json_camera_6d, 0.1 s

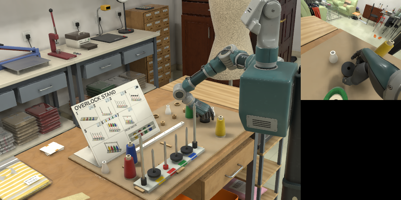R 297 92 1999, 24 68 70, 88 14 -45, 49, tips 15 3 124, 15 91 126, 6 44 74, -10 40 66, -22 39 60. Base. Camera 941, -6 -91 -40
{"arm": {"position": [0.297, 0.092, 1.999], "rotation": [0.402, -0.722, 0.564, 0.883, 0.143, -0.446], "gripper": 0.049, "thumb": [0.015, 0.003, 0.124], "index": [0.015, 0.091, 0.126], "middle": [0.006, 0.044, 0.074], "ring": [-0.010, 0.040, 0.066], "little": [-0.022, 0.039, 0.060]}, "base": [0.000, 0.000, 0.000]}

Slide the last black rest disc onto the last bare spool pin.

{"arm": {"position": [0.297, 0.103, 2.003], "rotation": [0.403, -0.721, 0.564, 0.884, 0.146, -0.445], "gripper": 0.049, "thumb": [0.015, 0.003, 0.124], "index": [0.015, 0.091, 0.126], "middle": [0.006, 0.044, 0.073], "ring": [-0.010, 0.040, 0.065], "little": [-0.021, 0.039, 0.060]}, "base": [0.000, 0.000, 0.000]}
